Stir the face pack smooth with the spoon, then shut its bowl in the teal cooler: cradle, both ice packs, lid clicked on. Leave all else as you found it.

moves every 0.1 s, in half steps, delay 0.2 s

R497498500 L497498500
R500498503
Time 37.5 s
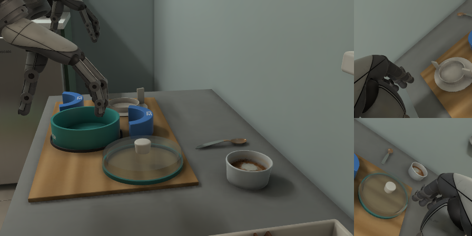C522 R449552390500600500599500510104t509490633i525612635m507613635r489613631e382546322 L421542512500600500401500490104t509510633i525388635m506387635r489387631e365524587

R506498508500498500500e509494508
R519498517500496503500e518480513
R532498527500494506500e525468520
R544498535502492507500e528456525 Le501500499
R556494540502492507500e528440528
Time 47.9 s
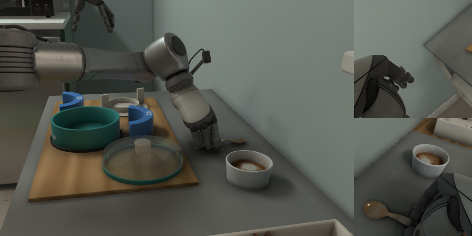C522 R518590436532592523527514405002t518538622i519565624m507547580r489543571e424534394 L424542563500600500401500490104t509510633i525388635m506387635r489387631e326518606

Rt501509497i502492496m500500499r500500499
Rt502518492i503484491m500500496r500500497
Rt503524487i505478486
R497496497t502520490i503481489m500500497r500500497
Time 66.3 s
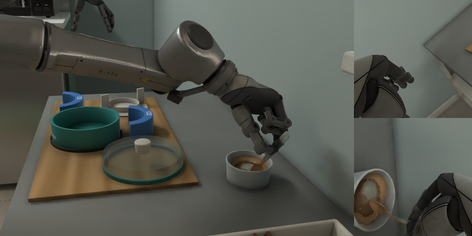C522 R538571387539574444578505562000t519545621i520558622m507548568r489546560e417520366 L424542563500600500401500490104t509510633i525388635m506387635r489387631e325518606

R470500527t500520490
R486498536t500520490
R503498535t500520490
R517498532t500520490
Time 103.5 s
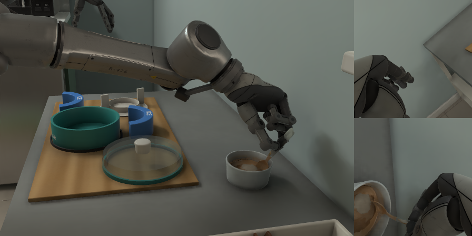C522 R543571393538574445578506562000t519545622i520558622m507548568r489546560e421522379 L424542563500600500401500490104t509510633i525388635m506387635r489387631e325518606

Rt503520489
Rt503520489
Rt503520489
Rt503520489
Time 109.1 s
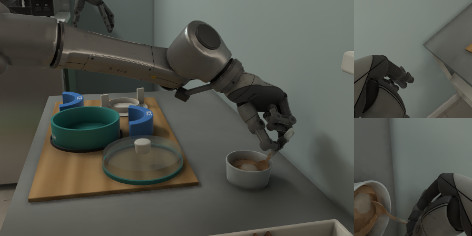C522 R543571393538574445578506562000t519545621i520558622m507548568r489546560e421522379 L424542563500600500401500490104t509510633i525388635m506387635r489387631e325518606

R489494512
R484492523
R480492525
R475496518
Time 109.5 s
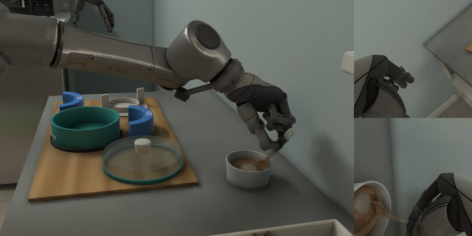C522 R542571394538574445578506562000t519545621i520558622m507548568r489546560e420521378 L424542563500600500401500490104t509510633i525388635m506387635r489387631e325518606

R471498509e493482483
R469498499e490480478
R471498493
R474500487
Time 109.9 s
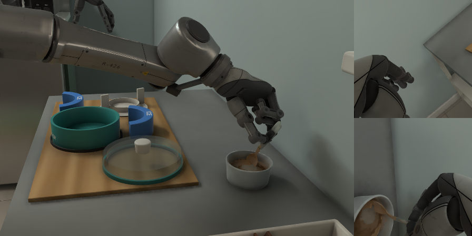C522 R538570398539574444578506562000t519545621i520558622m507548568r489546560e418516374 L424542563500600500401500490104t509510633i525388635m506387635r489387631e325518606

R477500484
R478498483
R482498478
R487498475
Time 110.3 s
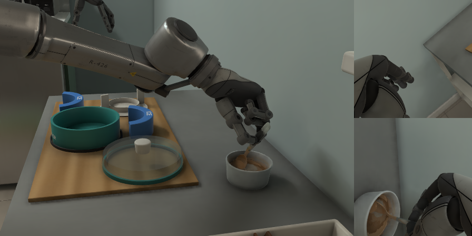C522 R533570395539574444578506562000t519545621i520558622m507548568r489546560e416514367 L424542563500600500401500490104t509510633i525388635m506387635r489387631e325518606

R497500470
R506498470
R513498474
R517498478
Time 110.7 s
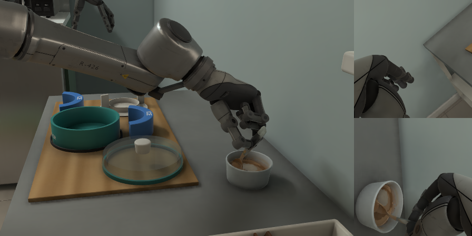C522 R532570390539574445578506562000t519545621i520558622m507548568r489546560e415514364 L424542563500600500401500490104t509510633i525388635m506387635r489387631e325518606

R522498488
R525498496
R524498506
R520498510
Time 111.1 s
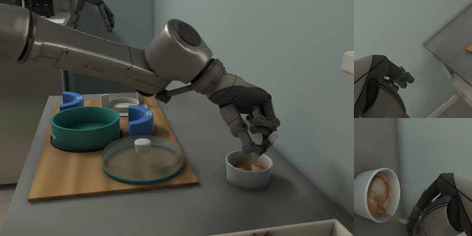C522 R536570387538574445578506562000t519545621i520558622m507548568r489546560e417517368 L424542563500600500401500490104t509510633i525388635m506387635r489387631e325518606

R516498515
R514498518
R511498521e513512542
R507498522
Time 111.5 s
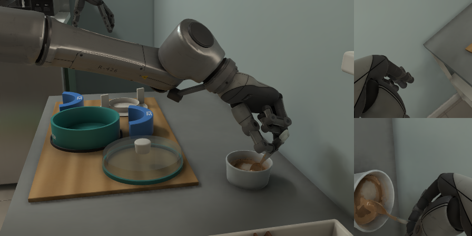C522 R541570389538574445578506562000t519545621i520558622m507548568r489546560e419520374 L424542563500600500401500490104t509510633i525388635m506387635r489387631e325518606

R500498527
R491498525
R483498522
R475498515
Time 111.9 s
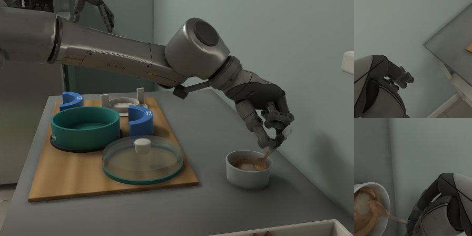C522 R542571395538574445578506562000t519545621i520558622m507548568r489546560e420520379 L424542563500600500401500490104t509510633i525388635m506387635r489387631e325518606

R472498507
R472498499
R471498493
R473500489e490486478
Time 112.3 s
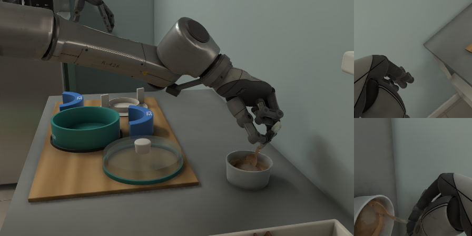C522 R538570398539574444578506562000t519545621i520558622m507548568r489546560e418516374 L424542563500600500401500490104t509510633i525388635m506387635r489387631e325518606

R477500484
R479498481
R482498475
R486498474
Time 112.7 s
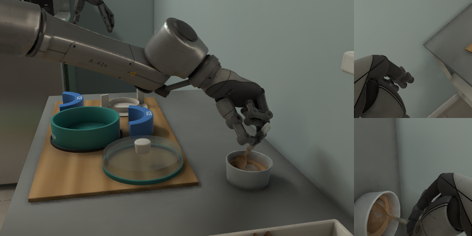C522 R533571396539574444578506562000t519545621i520558622m507548568r489546560e416513368 L424542563500600500401500490104t509510633i525388635m506387635r489387631e325518606

R496498472
R504498471
R513498474
R519498479
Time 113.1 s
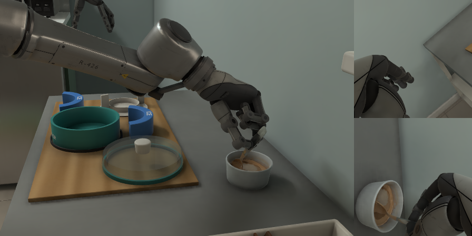C522 R531570390539574445578506562000t519545621i520558622m507548568r489546560e415513364 L424542563500600500401500490104t509510633i525388635m506387635r489387631e325518606

R524498489
R525498496
R523498505
R520498510
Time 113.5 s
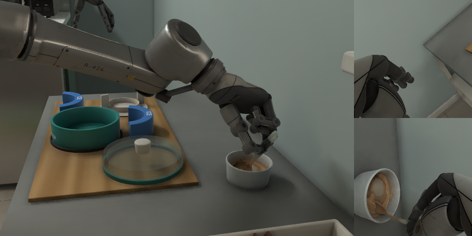C522 R536570387538574445578506562000t519545621i520558622m507548568r489546560e417516368 L424542563500600500401500490104t509510633i525388635m506387635r489387631e325518606

R516498515
R514498518
R511498521
R507498522
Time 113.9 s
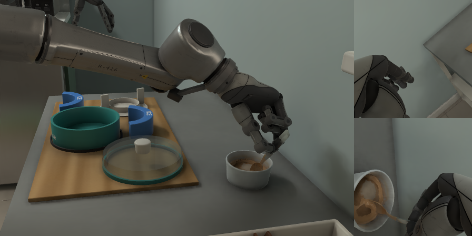C522 R541570389538574445578506562000t519545621i520558622m507548568r489546560e419519375 L424542563500600500401500490104t509510633i525388635m506387635r489387631e325518606

R498500526e510504531
R491498525
R483496522
R477496517
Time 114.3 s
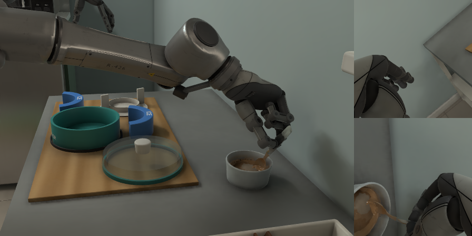C522 R542571395538574445578506562000t519545621i520558622m507548568r489546560e420519379 L424542563500600500401500490104t509510633i525388635m506387635r489387631e325518606

R472498507
R470500500
R471498493
R474498487
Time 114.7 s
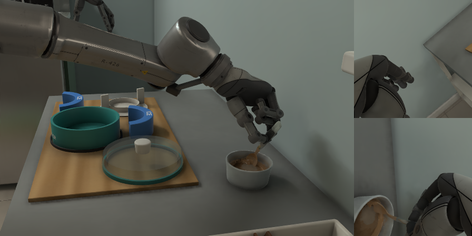C522 R538570398539574444578506562000t519545621i520558622m507548568r489546560e418515375 L424542563500600500401500490104t509510633i525388635m506387635r489387631e325518606

R477498484
R478500480
R480500477
R486500474
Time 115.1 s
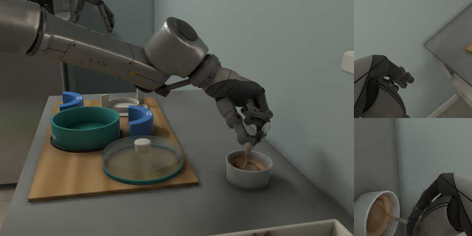C522 R533570396539574444578505562000t519545621i520558622m507548568r489546560e416513368 L424542563500600500401500490104t509510633i525388635m506387635r489387631e325518606

R497498470e497498494
R506498470
R513498474
R517498481
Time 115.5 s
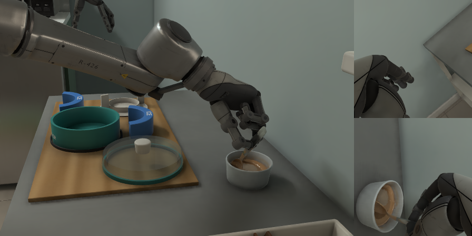C522 R532570390539574445578506562000t519545621i520558622m507548568r489546560e414512365 L424542563500600500401500490104t509510633i525388635m506387635r489387631e325518606

R524498489
R524498497
R523498505
R520498510
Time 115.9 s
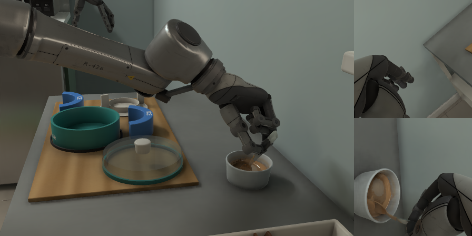C522 R536571387538574445578506562000t519545621i520558622m507548568r489546560e416515369 L424542563500600500401500490104t509510633i525388635m506387635r489387631e325518606

R518498513
R515498516
R507498519
R500498521
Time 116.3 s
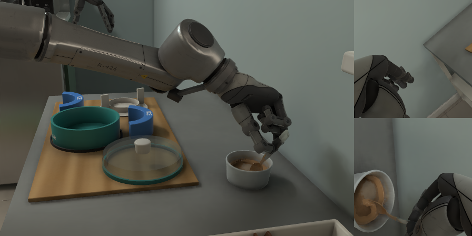C522 R541571389538574445578506562000t519545621i520558622m507548568r489546560e419518375 L424542563500600500401500490104t509510633i525388635m506387635r489387631e325518606

R496496513
hold
hold
hold
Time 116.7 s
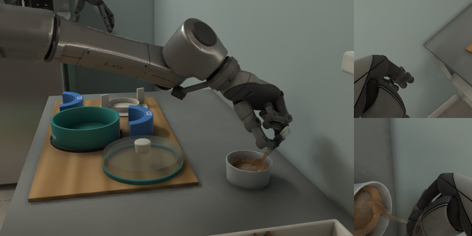C522 R542570393538574444578506562000t519545621i520558622m507548568r489546560e420519377 L424542563500600500401500490104t509510633i525388635m506387635r489387631e325518606

hold
hold
hold
hold
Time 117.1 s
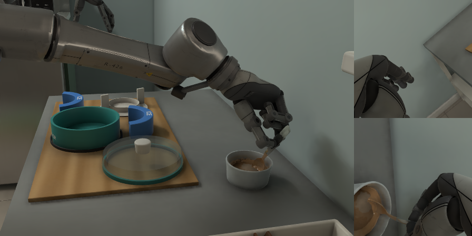C522 R542570393538574445578506562000t519545621i520558622m507548568r489546560e420519377 L424542563500600500401500490104t509510633i525388635m506387635r489387631e325518606

hold
hold
hold
hold
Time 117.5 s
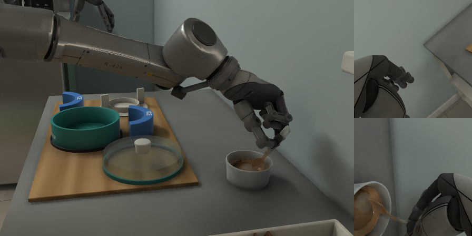C522 R542570393538574445578506562000t519545621i520558622m507548568r489546560e420519377 L424542563500600500401500490104t509510633i525388635m506387635r489387631e325518606

R501500511
R501500523
R491500525
R481496518e497486500
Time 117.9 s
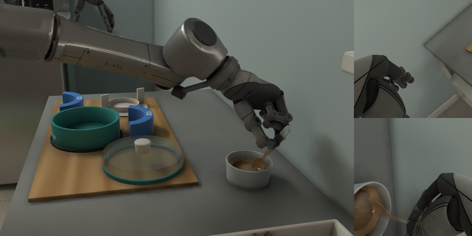C522 R542571394538574445578506562000t519545621i520558622m507548568r489546560e420519380 L424542563500600500401500490104t509510633i525388635m506387635r489387631e325518606

R472496507e494480486
R469498499e492484476
R471500490e490486475
R474500487
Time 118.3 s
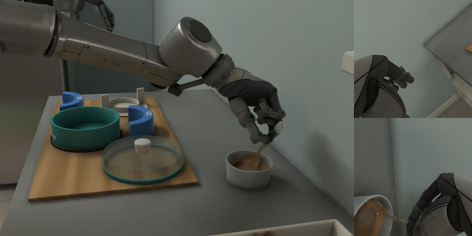C522 R538570398539574444578506562000t519545621i520558622m507548568r489546560e419515376 L424542563500600500401500490104t509510633i525388635m506387635r489387631e325518606

R477500484
R478498483
R482498478
R486498474
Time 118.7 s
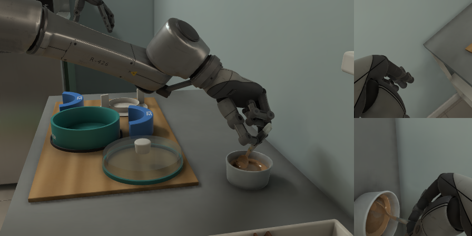C522 R534571395539574444578506562000t519545621i520558622m507548568r489546560e416512370 L424542563500600500401500490104t509510633i525388635m506387635r489387631e325518606

R494498471
R504498471
R513500474
R519500479
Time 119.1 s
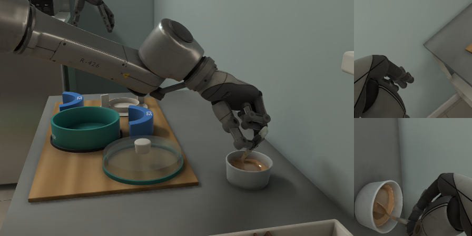C522 R532570390539574445578506562000t519545621i520558622m507548568r489546560e415512366 L424542563500600500401500490104t509510633i525388635m506387635r489387631e325518606

R522498488
R525498496
R523498505
R520496510
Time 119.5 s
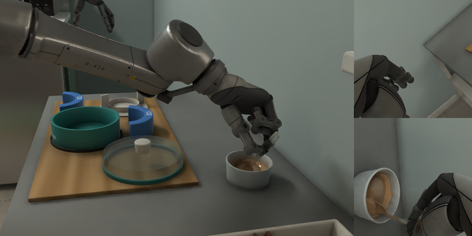C522 R537571387538574445578506562000t519545621i520558622m507548568r489546560e417515370 L424542563500600500401500490104t509510633i525388635m506387635r489387631e325518606

R516496515
R514498518
R511500521
R505498524
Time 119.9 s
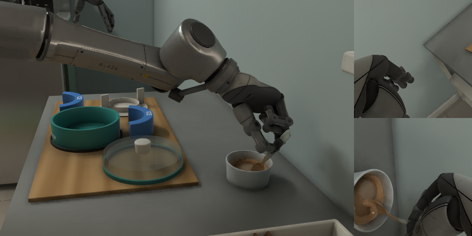C522 R541570389538574445578506562000t519545621i520558622m507548568r489546560e419518376 L424542563500600500401500490104t509510633i525388635m506387635r489387631e325518606

R500498524e506504529
R493496526
R484496523
R477498517
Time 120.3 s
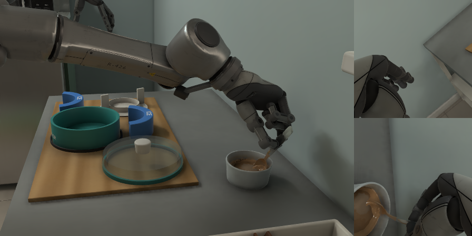C522 R543571395538574445578506562000t519545621i520558622m507548568r489546560e420518381 L424542563500600500401500490104t509510633i525388635m506387635r489387631e325518606

R471498506
R470498497
R470500492
R474500487
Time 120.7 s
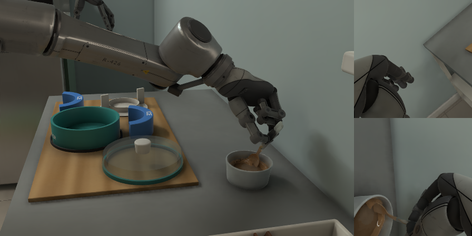C522 R538570398539574444578506562000t519545621i520558622m507548568r489546560e418514376 L424542563500600500401500490104t509510633i525388635m506387635r489387631e325518606

R477500484
R478498483
R482498478
R486498474e494492486
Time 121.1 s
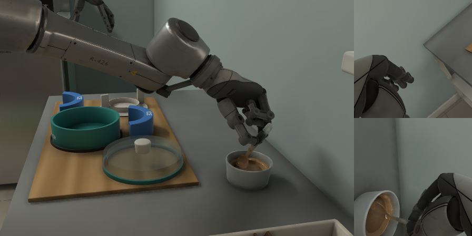C522 R534571395539574444578506562000t519545621i520558622m507548568r489546560e416512370 L424542563500600500401500490104t509510633i525388635m506387635r489387631e325518606

R496500472
R504498471
R513500474
R519498479
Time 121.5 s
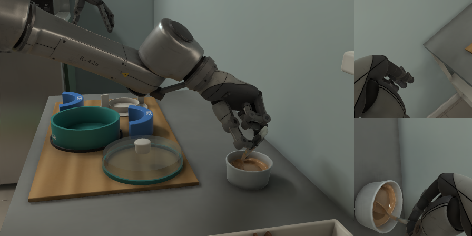C522 R532570390539574445578506562000t519545621i520558622m507548568r489546560e415511367 L424542563500600500401500490104t509510633i525388635m506387635r489387631e325518606

R522498488
R524498495
R523498505
R520498510
